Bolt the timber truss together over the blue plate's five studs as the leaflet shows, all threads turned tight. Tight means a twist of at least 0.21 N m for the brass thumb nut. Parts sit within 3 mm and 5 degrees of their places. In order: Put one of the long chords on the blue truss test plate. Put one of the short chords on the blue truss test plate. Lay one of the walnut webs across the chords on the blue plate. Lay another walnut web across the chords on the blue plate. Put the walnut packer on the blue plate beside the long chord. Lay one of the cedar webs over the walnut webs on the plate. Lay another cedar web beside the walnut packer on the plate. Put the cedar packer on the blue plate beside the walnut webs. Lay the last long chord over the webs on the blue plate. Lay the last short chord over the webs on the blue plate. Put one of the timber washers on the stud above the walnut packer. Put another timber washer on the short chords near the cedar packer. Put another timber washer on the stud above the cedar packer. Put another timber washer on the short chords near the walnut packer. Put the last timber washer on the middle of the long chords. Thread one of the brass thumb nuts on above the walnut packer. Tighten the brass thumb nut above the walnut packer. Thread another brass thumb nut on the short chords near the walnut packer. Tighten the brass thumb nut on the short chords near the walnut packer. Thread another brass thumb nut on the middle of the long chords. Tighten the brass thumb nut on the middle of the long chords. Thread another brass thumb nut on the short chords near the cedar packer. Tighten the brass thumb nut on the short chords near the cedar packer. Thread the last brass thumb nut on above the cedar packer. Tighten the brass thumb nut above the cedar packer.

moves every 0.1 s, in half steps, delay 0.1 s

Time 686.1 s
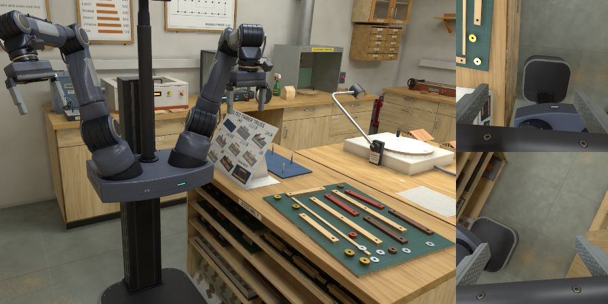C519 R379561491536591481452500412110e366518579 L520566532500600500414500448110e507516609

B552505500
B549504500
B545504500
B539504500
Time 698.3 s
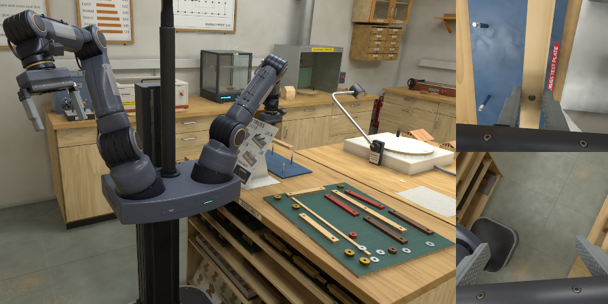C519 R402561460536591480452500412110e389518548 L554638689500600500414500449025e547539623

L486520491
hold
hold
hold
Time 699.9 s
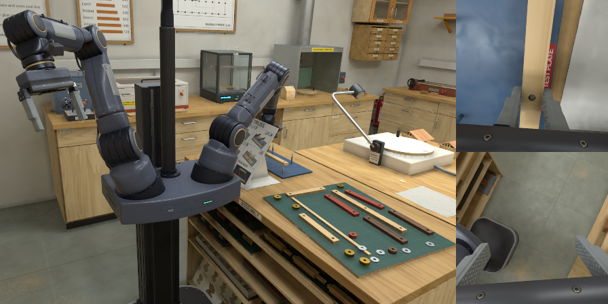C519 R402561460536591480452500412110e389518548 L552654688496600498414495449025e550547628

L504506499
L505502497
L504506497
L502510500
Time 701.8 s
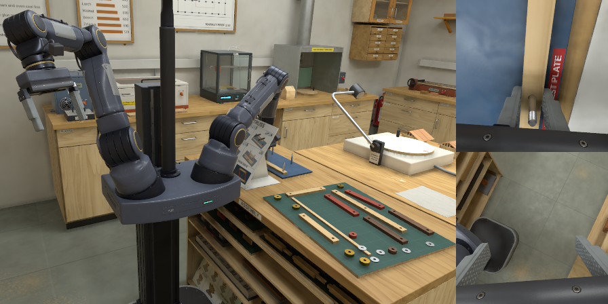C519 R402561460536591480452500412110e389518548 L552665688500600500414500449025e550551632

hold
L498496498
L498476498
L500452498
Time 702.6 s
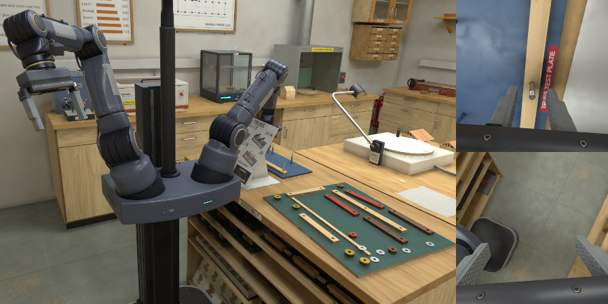C519 R402561460536591480452500412110e389518548 L553648686500600501416501445036e548540622

L570478412500452500500
L573492408500448500500
L575498405498446500500
L573498408498448500500
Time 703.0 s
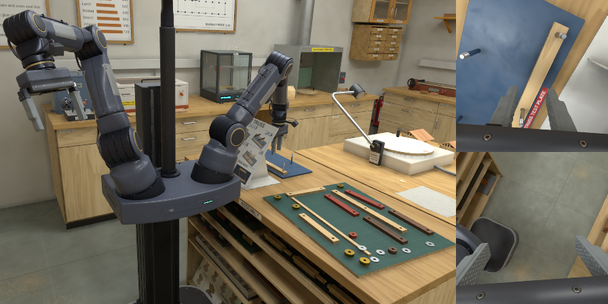C519 R402561460536591480452500412110e389518548 L568644667500600501442501419036e551534609

L573498406498446500500
L571498406500446500500
L566498403500446500500
L559500396500446500500
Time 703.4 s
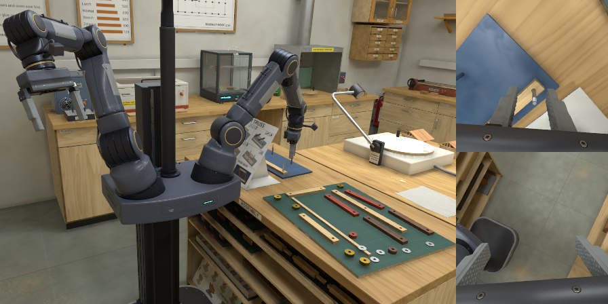C519 R402561460536591480452500412110e389518548 L584644647500600501478501403036e553531598

L539500390500448500500
L516498387500452498500
L491496384500456498500
L475498385498460500500
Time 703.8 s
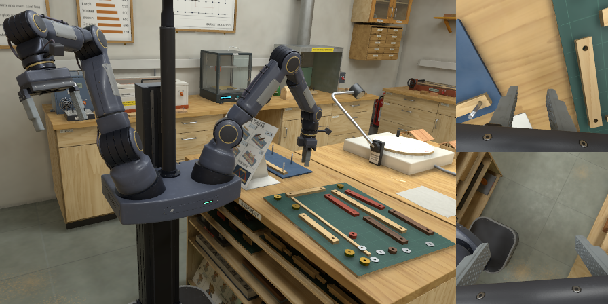C519 R402561460535591480452500412110e389518548 L591644623500600501515501401036e549526589

L467500395498466500500
L465500407500470500500e465478478
L470498431500478500500e473484485
L480498453498486500500
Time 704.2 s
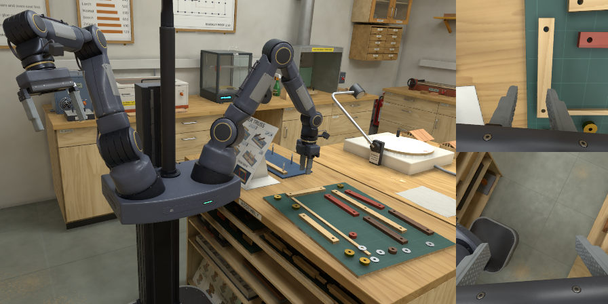C519 R402561460535591480452500412110e389518548 L585644601500600501538501408036e542521584

L491498477
hold
hold
hold
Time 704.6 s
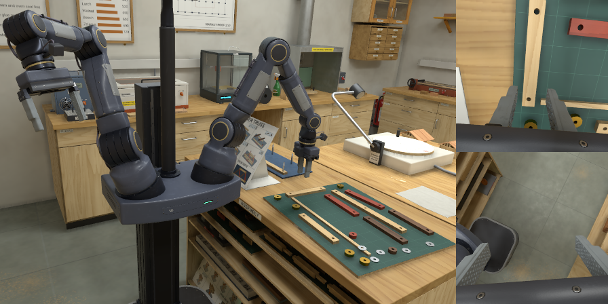C519 R402561460536591480452500412110e389518548 L583644597500600500542500409036e541520584

hold
hold
L498500502
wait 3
L500518502
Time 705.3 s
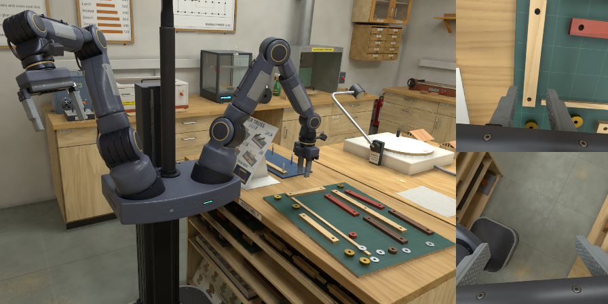C519 R402561460536591480452500412110e389518548 L583644597500600500542500409036e541520584

L500538502
L500560502
L498570500
L498564500
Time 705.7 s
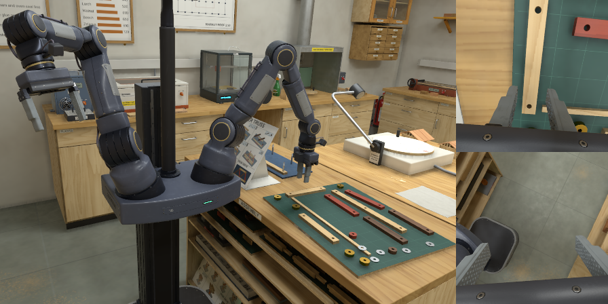C519 R402561460536591480452500412110e389518548 L583654598500600500542501409036e552527581

L498552500
L498538502
L498528502
L500514500
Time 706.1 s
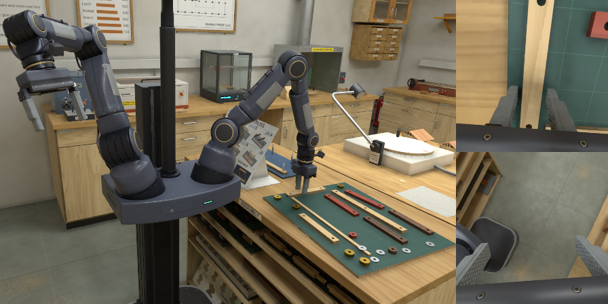C519 R402561460536591480452500412110e389518548 L583664598500600501542501409036e559533582

hold
L498498500
hold
hold
hold
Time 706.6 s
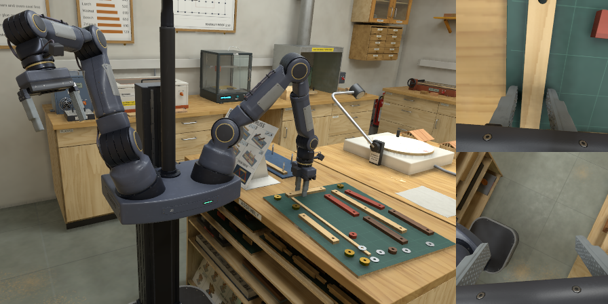C519 R402561460536591480452500412110e389518548 L583666598500600500542500409036e560534582

L500500500500500500477
hold
hold
L498498500
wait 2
L500486500
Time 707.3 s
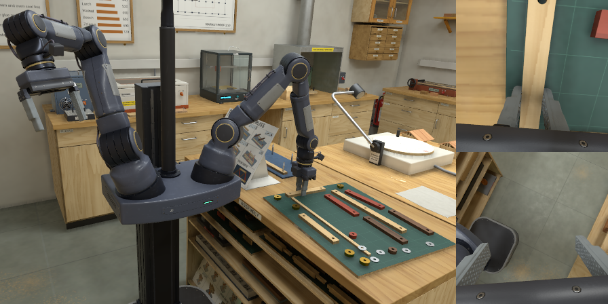C519 R402561460536591480452500412110e389518548 L583666598500600500542500409025e560534582

L500464500
L499442515500492500500
L496428544500478500500
L497430576500464500500
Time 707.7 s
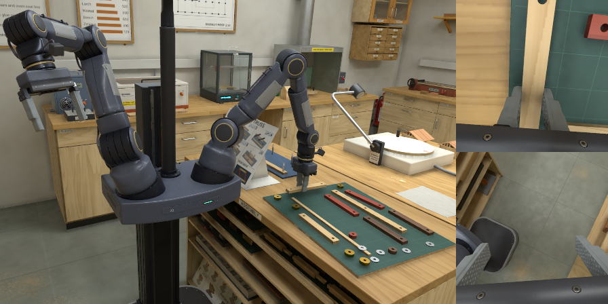C519 R402561460536591480452500412110e389518548 L583657600500600500546500411025e551527583

L496448603500452500500
L497464615500444500500
L498466621500442500500
L497466619500444500500
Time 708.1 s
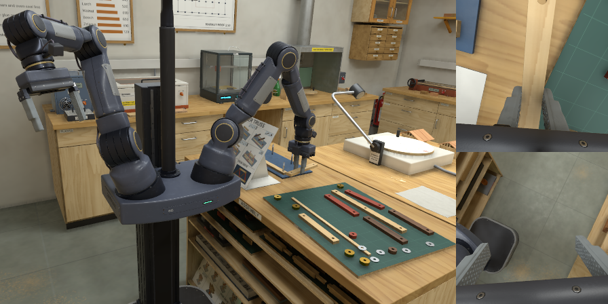C519 R402561460536591480452500412110e389518548 L582646622500600500575500434025e549526588

L498468621500442500500
L497474619500442500500
L496478623502442500500
L497482625502442500500
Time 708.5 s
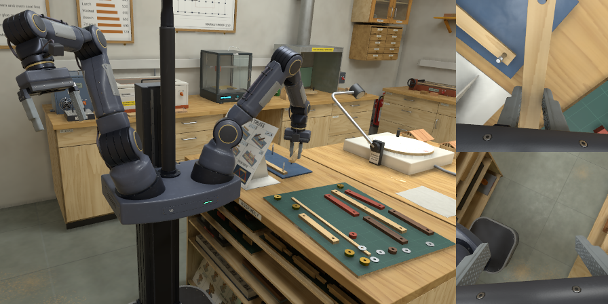C519 R402561460536591480452500412110e389518548 L582640648500600500596500472025e557533594

L496488623500440500500
L496492623500440500500
L496492623502440500500
L497498617502444498500
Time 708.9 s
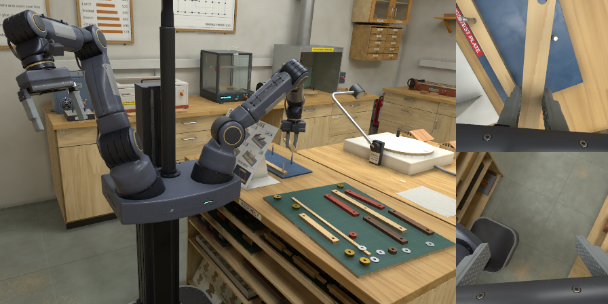C519 R402561460536591480452500412110e389518548 L581637675499600500599501516025e565548608

L496506611502448498500
L497518584502460500500
L497528547502476500500
L500524520
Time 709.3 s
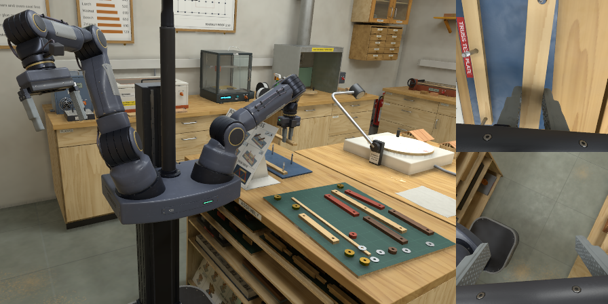C519 R402561460536591480452500412110e389518548 L580640696499600500587501549025e566562623

L501510504502498498500
hold
L498498498500500500500
hold
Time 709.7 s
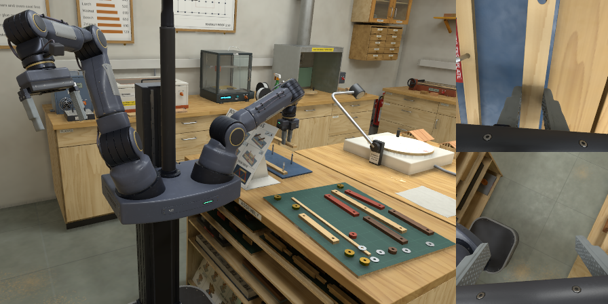C519 R402561460536591480452500412110e389518548 L580643698500600500586500551025e566563624

hold
hold
hold
L499496496
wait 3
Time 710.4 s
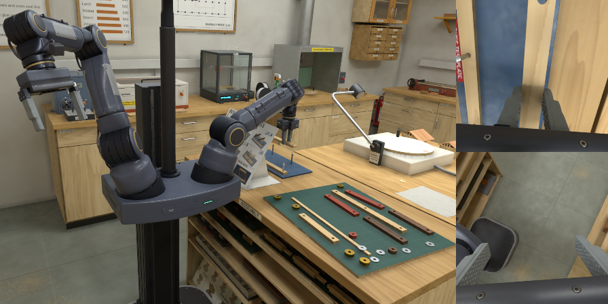C519 R402561460536591480452500412110e389518548 L580642698500600500586500551025e566563623

L500510498500496500500
L500522498
L500526498
L498526498500502500500
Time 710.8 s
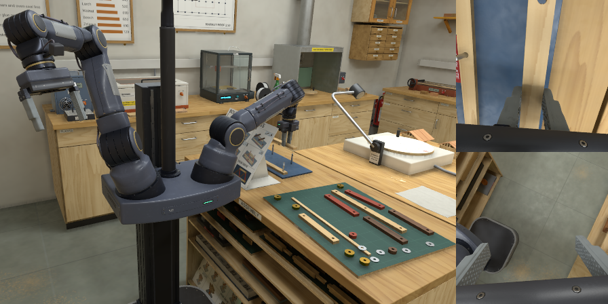C519 R402561460536591480452500412110e389518548 L580646698500600500585500553025e567565624

L498522498
L500520498
L500518498
L500516498
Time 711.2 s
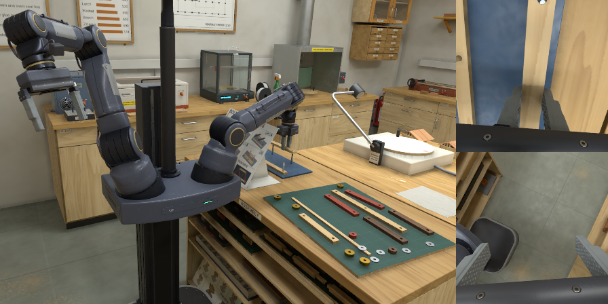C519 R402561460536591480452500412110e389518548 L580651698500600500585500552025e567567625

L500512498503500495500
L497516495504500491500
L497514495502500491500
L497510495
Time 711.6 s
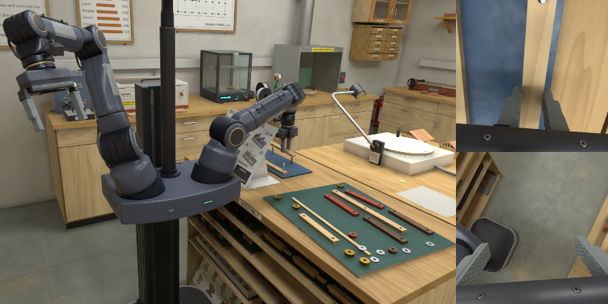C519 R402561460536591480452500412110e389518548 L581654698504600504585494552025e567565623

L495508497
L494510499
L494514499e503516505
L495518497
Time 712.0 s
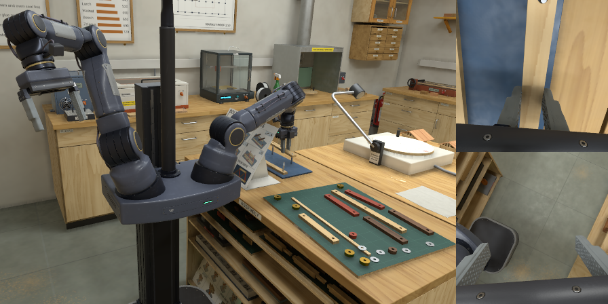C519 R402561460536591480452500412110e389518548 L581654698505600504585494552025e568566624

hold
hold
L495500497493500507500
L498484498492500512500
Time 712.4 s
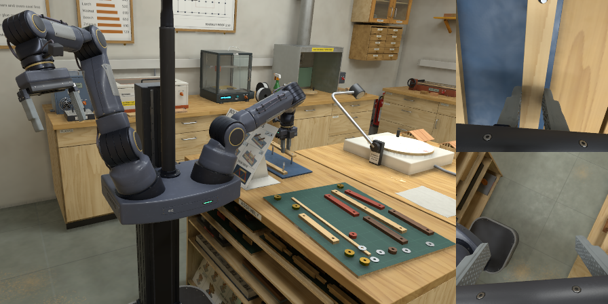C519 R402561460536591480452500412110e389519548 L581654698503600503585496552025e568567624

L498472498
L498466498
L498478498500500500500
hold
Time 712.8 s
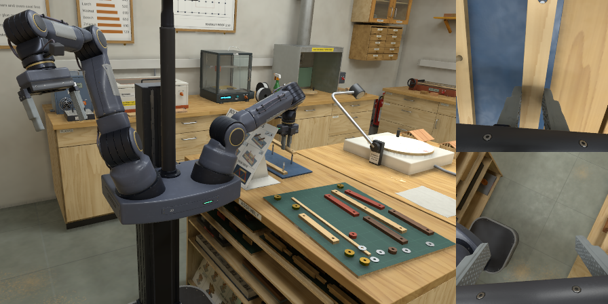C519 R402561460536591480452500412110e389519548 L580649698500600500585500552025e567566624

hold
hold
hold
L498506500493502495500
L500512500486502491500
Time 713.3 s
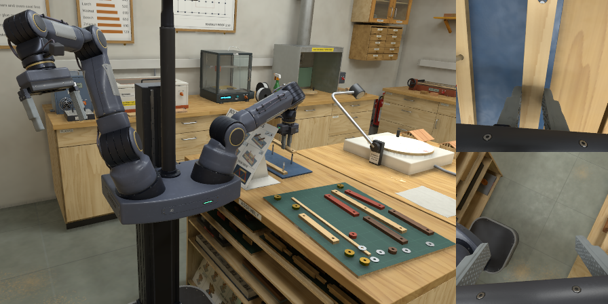C519 R402561460536591480452500412110e389519548 L581649698500600500586500552025e567567625

L500512500
L500506498
L499504496500498500500
L497502496500496500500
